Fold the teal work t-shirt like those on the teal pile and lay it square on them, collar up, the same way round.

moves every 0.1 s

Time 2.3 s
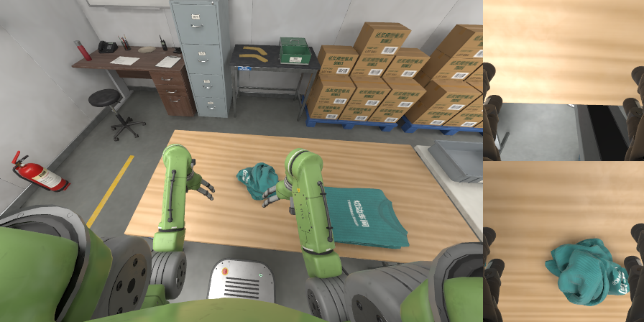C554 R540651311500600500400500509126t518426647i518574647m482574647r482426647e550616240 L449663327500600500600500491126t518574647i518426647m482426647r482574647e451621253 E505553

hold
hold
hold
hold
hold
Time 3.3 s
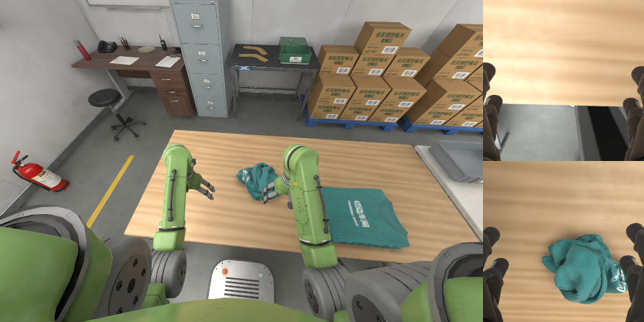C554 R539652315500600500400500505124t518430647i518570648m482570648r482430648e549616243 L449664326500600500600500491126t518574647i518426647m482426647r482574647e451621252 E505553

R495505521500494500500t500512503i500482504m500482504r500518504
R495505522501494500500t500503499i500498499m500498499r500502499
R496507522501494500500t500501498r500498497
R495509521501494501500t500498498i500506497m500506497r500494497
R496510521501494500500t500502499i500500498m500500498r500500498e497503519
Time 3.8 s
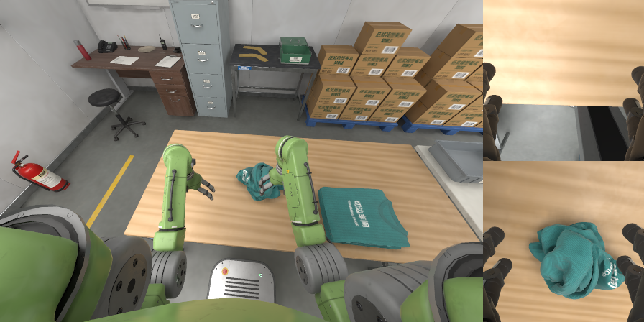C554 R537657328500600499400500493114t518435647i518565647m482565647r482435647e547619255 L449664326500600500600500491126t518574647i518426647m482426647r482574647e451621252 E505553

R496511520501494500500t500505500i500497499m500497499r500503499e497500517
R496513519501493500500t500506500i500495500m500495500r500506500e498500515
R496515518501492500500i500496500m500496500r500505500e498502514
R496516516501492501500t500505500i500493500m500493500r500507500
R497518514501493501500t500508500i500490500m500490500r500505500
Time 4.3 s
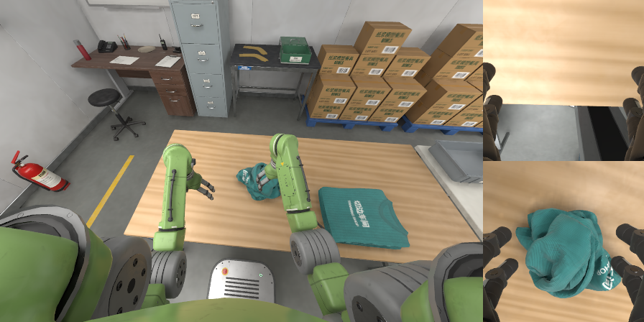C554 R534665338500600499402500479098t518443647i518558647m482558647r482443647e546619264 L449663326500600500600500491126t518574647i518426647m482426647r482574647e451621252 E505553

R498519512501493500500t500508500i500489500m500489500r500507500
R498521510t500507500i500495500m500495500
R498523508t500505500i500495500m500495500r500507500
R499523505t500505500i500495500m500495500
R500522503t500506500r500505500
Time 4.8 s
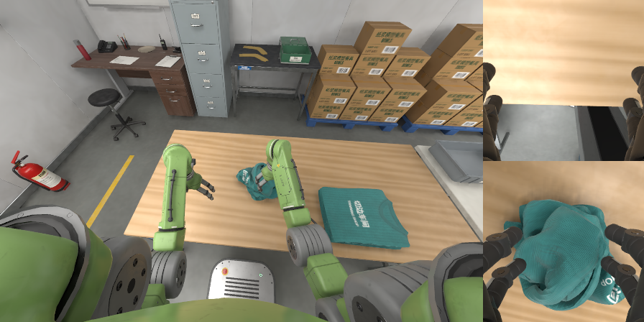C554 R533677343500600499403500475078t518454647i518547647m482547647r482451647e545624268 L449663326500600500600500491126t518574647i518426647m482426647r482574647e451621252 E505553

R500519502t500506500i500495500m500495500r500505500
R500515501t500500499i500495500m500495500r500505500
R500510500t500499500r500505500
R500506499t500501500i500499500m500499500r500501500
R500502499t500508500i500491499m500491499r500509499
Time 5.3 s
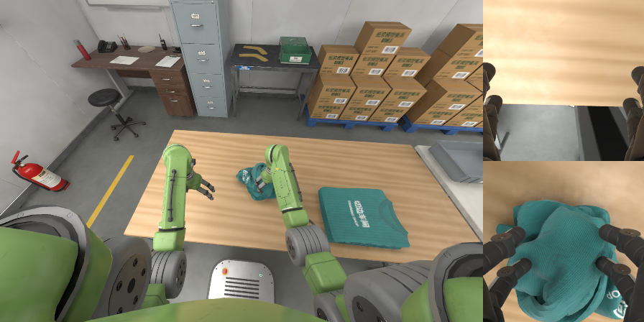C554 R533684344500600500403500475069t518457647i518542647m482542647r482457647e545627268 L449663326500600500600500491126t518574647i518426647m482426647r482574647e451621252 E505553

Rt500502500i500499500m500499500r500502500
Rt500504500i500493500m500493500r500508500
Rt500498500i500503500m500503500r500498500
Rr500498500
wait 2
R501499498
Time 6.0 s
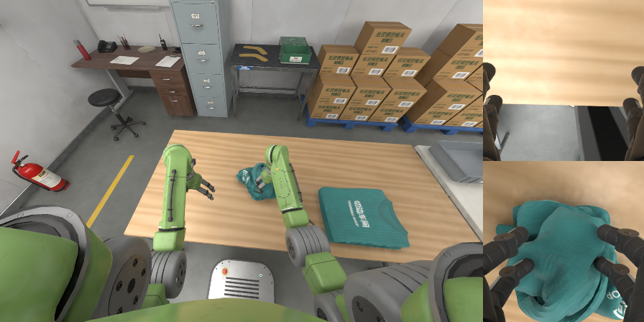C554 R533684344500600500403500475065t518459646i518540646m482541646r482460646e545627268 L449663326500600500600500491126t518574647i518426647m482426647r482574647e451621252 E505553

hold
hold
hold
R500502499
R500504499
R500508499
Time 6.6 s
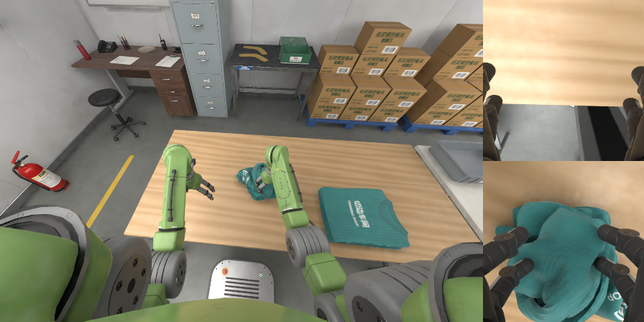C554 R533685344500600500403500475066t518459646i518541646m482541646r482460646e545628268 L449663326500600500600500491126t518574647i518426647m482426647r482574647e451621252 E505553

R500513499
R500518499
R500521500
R500519500
R500515499
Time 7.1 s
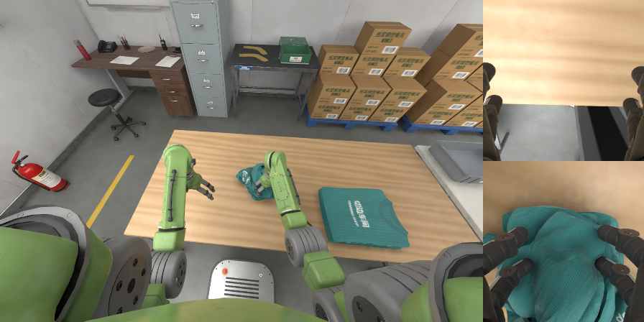C554 R533694344500600500403500475066t518459646i518541646m482541646r482460646e545631268 L449663326500600500600500491126t518574647i518426647m482426647r482574647e451621252 E505553

R501510499
R501506499
R500503498
hold
Rm500500501
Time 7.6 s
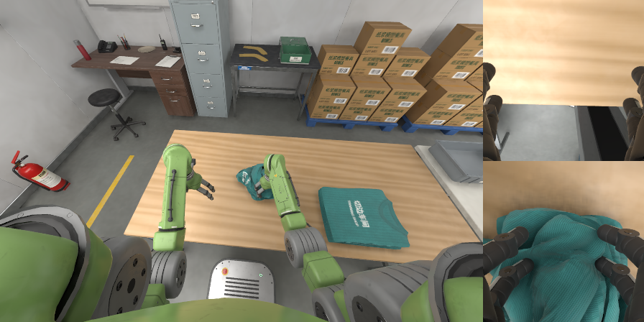C554 R533698344500600500403500475066t518459646i518541646m482541647r482459647e545632268 L449663326500600500600500491126t518574647i518426647m482426647r482574647e451621252 E505553

Rr500499501
Rt500502500i500498500m500498500r500501500
Rt500507500i500493500m500493500r500508500
Rt500512500i500488500m500488500r500512500
Rt500512500i500488500m500488500r500512500
Rt500507500i500493500m500492500r500507500
Rt500507499i500490498m500489498r500511498
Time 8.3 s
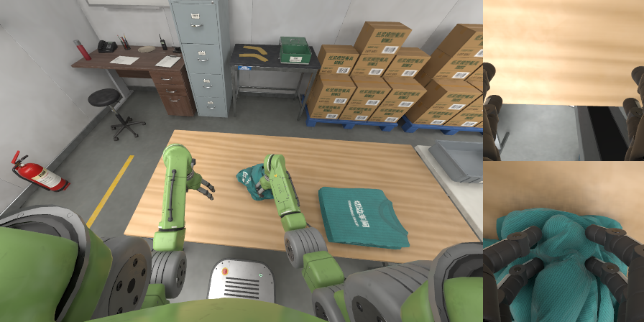C554 R533698344500600500403500475040t518472646i518528646m482529647r482470647e545632268 L449663326500600500600500491126t518574647i518426647m482426647r482574647e451621252 E505553

Rt500518494i500475491m500474491r500527491
Rt500527489i500462483m500461483r500539483
Rt500525489i500467484m500466483r500534483
Rt500518493i500477489m500474487r500526487
Ri500477489r500527487
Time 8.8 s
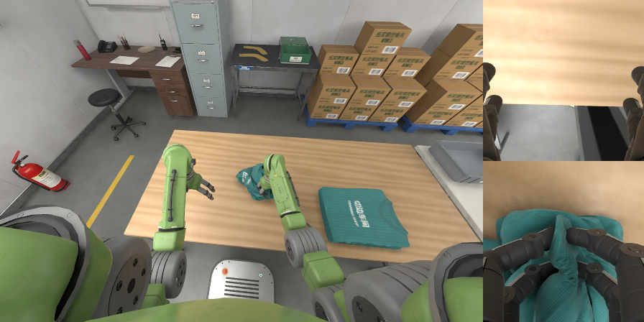C554 R533698344500600500403500475003t519489642i518509641m482510642r482489642e545632268 L449663326500600500600500491126t518574647i518426647m482426647r482574647e451621252 E505553

Rt500518492i500475488m500474487r500527486
Rt500519491i500473486m500472485r500529484
Rt500520490i500473485m500471484
Ri500472484m500471483r500530483
Rt500521489m500470483r500531482
Ri500471483m500470482
hold
Rt500522488r500532481
hold
R501498500m500469481
R500495500501500500500
R500489501502500501500i500470482
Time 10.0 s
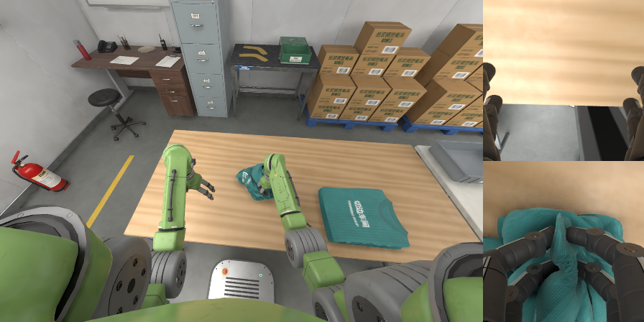C554 R533697344500600501403500475003t519490644i518508643m482510644r482490644e545632268 L449663326500600500600500491126t518574647i518426647m482426647r482574647e451621252 E505553

R500481501503500501500
R500471503504500501500
R499463504506500501500
R499458505507500502500
R499456504507499502500
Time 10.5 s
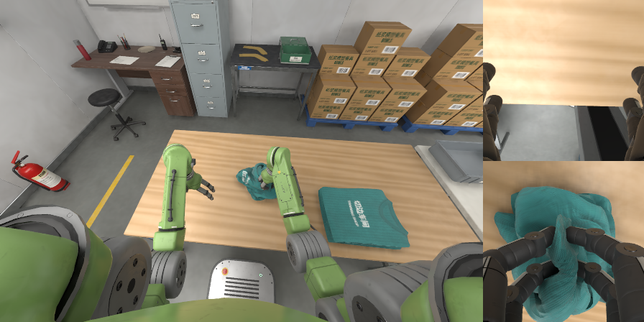C554 R533680347497599510403500475003t519489644i518508643m482510644r482490644e546629265 L449663326500600500600500491126t518574647i518426647m482426647r482574647e451621252 E505553

R500456504506500502500
R499456505506500502500
R499456505507500502500
R499456504508500502500e500488499
R499456504509500502500t500523488e501488498 Le500500500
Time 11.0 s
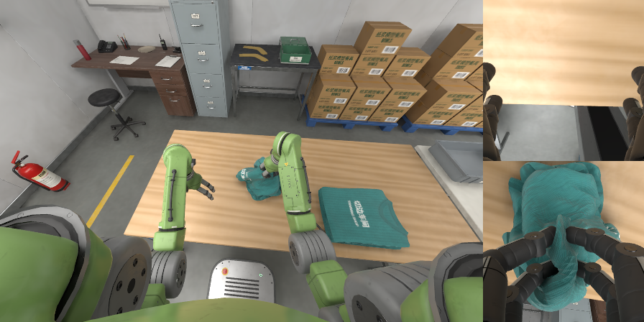C554 R532657350494597523403500474003t519489644i518508643m482510644r482490644e546624264 L449664326500600500600500491126t518574647i518426647m482426647r482574647e451621252 E505553

R498456504510500502500e500490499 Le500502501
R498457503510500503500r500532480e500492500 Le500503501
R498456504510500503500
R498457505510500502500i500469481m500468481
R498457504510500502500
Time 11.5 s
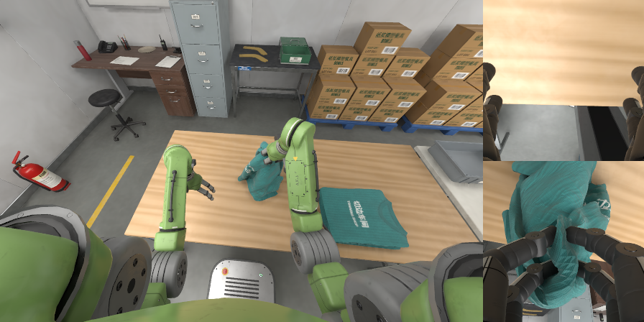C554 R531633353489591541403500475003t519490645i518509643m482510644r482490644e546620265 L449664326500600500600500491126t518574647i518426647m482426647r482574647e451623252 E505553

R498457504509500503500r500533480
R499456504509500503500m500468480
R498456503510500503500
R498456503511500502500t500523487r500533479
R498456503510500502500
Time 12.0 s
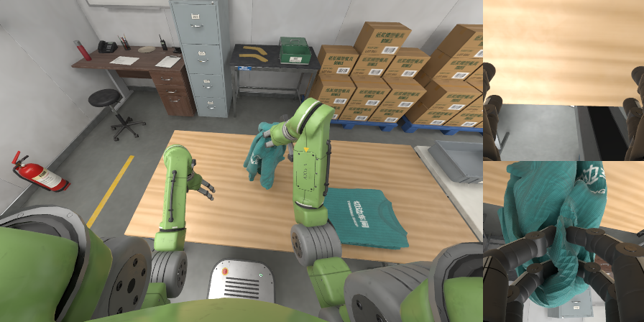C554 R530610356485581557403500475003t519490645i518509643m482509644r482490645e546614268 L449664326500600500600500491126t518574647i518426647m482426647r482574647e451623252 E505553

R498456503510500503500
R498456503510500503500
R499457502510500503500
R499457501510500503500
R499456501510500502500
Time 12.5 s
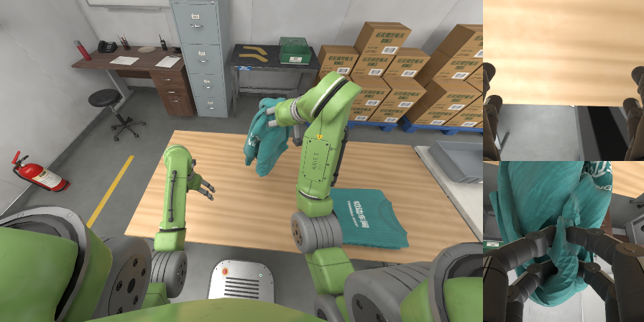C554 R529586359481569570403500475003t519490645i518509643m482509644r482490645e545608274 L449664326500600500600500491126t518574647i518426647m482426647r482574647e451623252 E505553

R499456501510500502500
R498456500508500502500
R499456500507500502500e498481519
R499456500507500502500e498480520 Le500502501
R499456500506500502500
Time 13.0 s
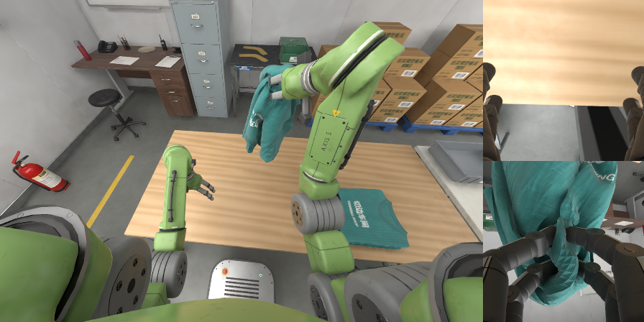C554 R528561360479557579403500475003t519490645i518509643m482509644r482490645e544597283 L449664326500600500600500491126t518574647i518426647m482426647r482574647e451623252 E505553

R499456500506500501500
R499456499506500501500
R499455498506500502500
R499456499506500502500
R499456499506500501500
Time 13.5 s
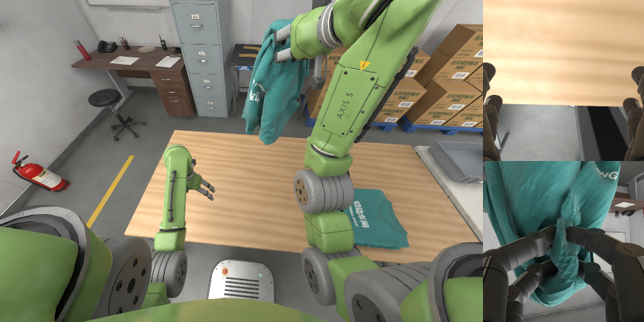C554 R527537361478549584403500475003t519490645i518509643m482509644r482490645e543581290 L449664326500600500600500491126t518574647i518426647m482426647r482574647e451623252 E505553

R499456499506500501500
R499456499507500502500
R499456499507500502500
R500456499506500502500
R500456498506500502500
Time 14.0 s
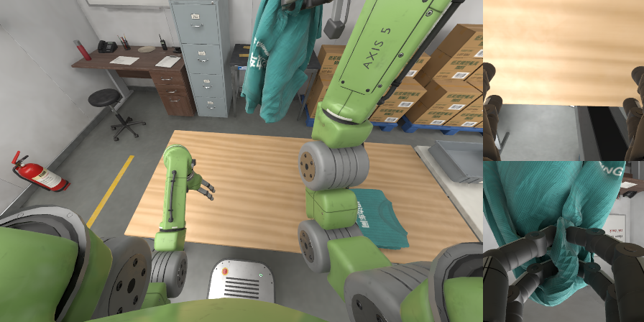C554 R526513362476540589403500474003t519490645i518509643m482509644r482490645e543564295 L449664326500600500600500491126t518574647i518426647m482426647r482574647e451623252 E505553

R500456498507500501500
R499456498507500501500
R499456498507500502500
R500459498506500502500
R500466498505500501500
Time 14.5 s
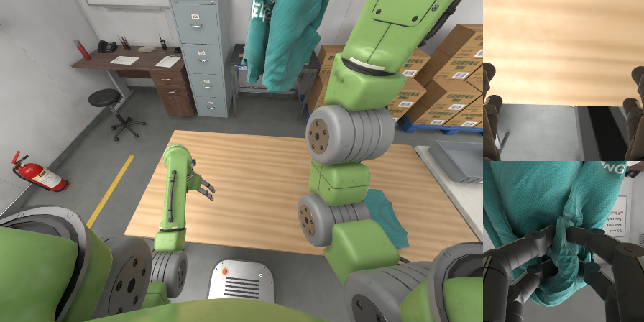C554 R526489362476530592403500474003t519490645i518508643m482509644r482490645e542547297 L449664326500600500600500491126t518574647i518426647m482426647r482574647e451623252 E505553

R500475497504500501500
R500484497503500501500e501491495
R501491498
R501496498
hold
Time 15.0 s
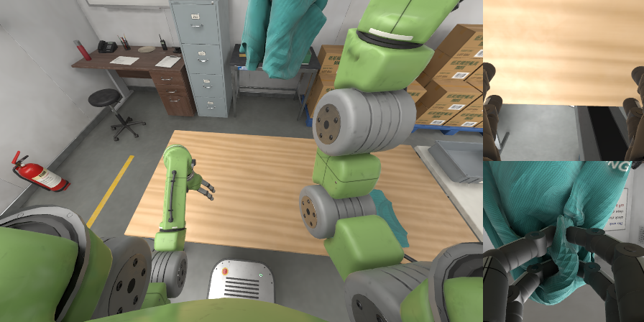C554 R526481362475527593403500474003t519490645i518508643m482509644r482490645e542541296 L449664326500600500600500491126t518574647i518426647m482426647r482574647e451623252 E505553

R500499498501500500500
hold
R500499498501500500500 E499496
E494477
E488450
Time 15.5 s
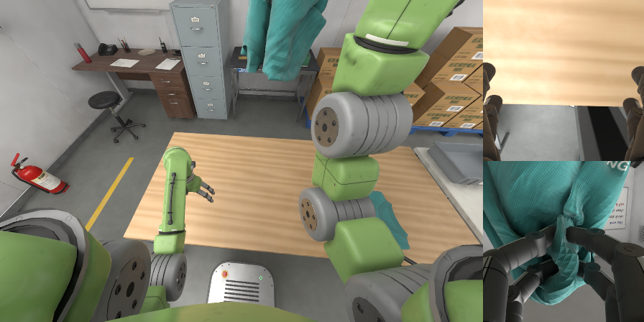C552 R525482362475526593404500474003t519490645i518508643m482509644r482490645e542542296 L448665325500600500600500492126t518574647i518426647m482426647r482574647e451624251 E505552

E483428
E483426
E487445
hold
hold
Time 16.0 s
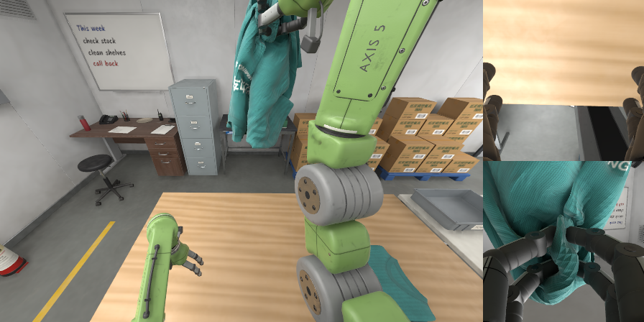C534 R515489360468526591406500467003t519490645i518508643m482509644r482490645e537549296 L442672318500600500600500499126t518574647i518426647m482426647r482574647e449630244 E500534

hold
hold
hold
hold
hold
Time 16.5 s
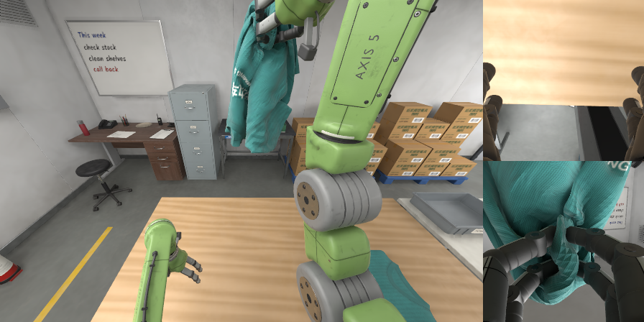C533 R515489360468526591406500467003t519490645i518508643m482509644r482490645e537549296 L441672318500600500600500500126t518574647i518426647m482426647r482574647e449631244 E500533

hold
hold
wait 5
Le500505503
R501500498 L500499500500502500500
L499498502501503500500
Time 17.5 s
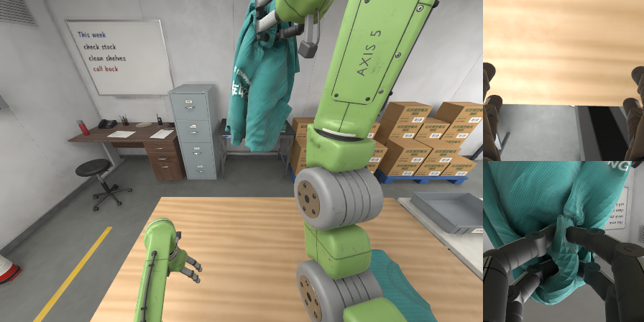C533 R515488360468526591406500467003t519490645i518508643m482509644r482490645e537548296 L441671318500600500600500498126t518574647i518426647m482426647r482574647e449631245 E500533

R500501498 L497497504502506500500
R500503498 L496497505502510500500e499499504
R501504498 L495496507502514500500e499497505
R501504498 L494495509503517501500e499498506
R501505498 L494494510504518501500e498498505
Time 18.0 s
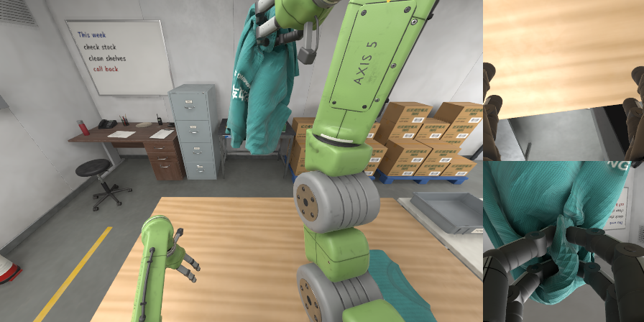C533 R515490360468526591406500467003t519490645i518508643m482509644r482490645e537550296 L439670322500600504597501477126t518574647i518426647m482426647r482574647e449631247 E500533

R500506498 L494493510504518500500e498500506
R500505498 L494493509504518500500
R500505498 L494493508503518500500
R501505498 L494493508503518501500
R501506498 L495493508504518501500
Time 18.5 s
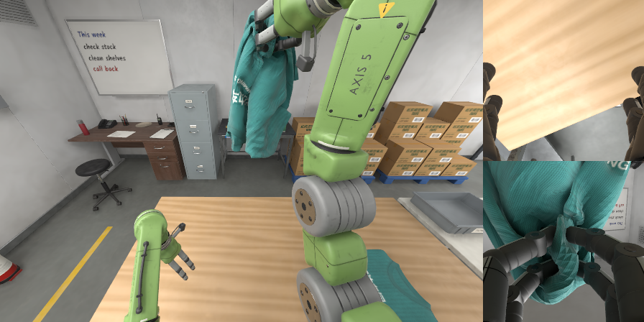C533 R515493360468526591406500467003t519490645i518508643m482509644r482490645e537553296 L435666328502600510584504445126t518574647i518426647m482426647r482574647e448630251 E500533

R501505498 L495492508504518500500
R501506498 L496492508503517500500
R500506498 L496492508503517500500
R500506498 L497492507504518500500
R501505498 L497492506504518500500
